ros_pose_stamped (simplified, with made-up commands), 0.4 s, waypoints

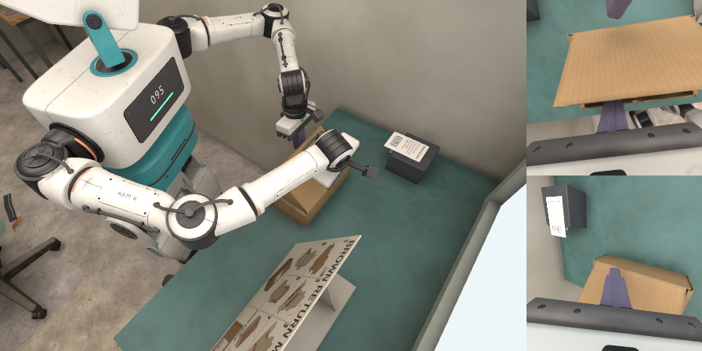R 568 111 127, 6 46 -88, -35 -82 -45, 0. L 440 182 79, 13 -4 -99, -33 -94 0, 0. Base. Camera 590 -420 826, -25 53 -81, 94 34 -7
right_pose: {position: {x: 0.5677, y: 0.1111, z: 0.1269}, orientation: {x: -0.954, y: 0.180, z: 0.014, w: 0.240}}
right_gripper: {position: 0.0000}
left_pose: {position: {x: 0.4402, y: 0.1825, z: 0.0793}, orientation: {x: 0.983, y: -0.169, z: 0.069, w: 0.011}}
left_gripper: {position: 0.0000}
base: {forward: 0.0000, left: 0.0000, turn_left: 0.000}

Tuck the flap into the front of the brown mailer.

right_pose: {position: {x: 0.5071, y: 0.0974, z: 0.1597}, orientation: {x: -0.950, y: 0.187, z: 0.059, w: 0.243}}
left_pose: {position: {x: 0.4400, y: 0.1826, z: 0.0791}, orientation: {x: 0.983, y: -0.169, z: 0.069, w: 0.011}}
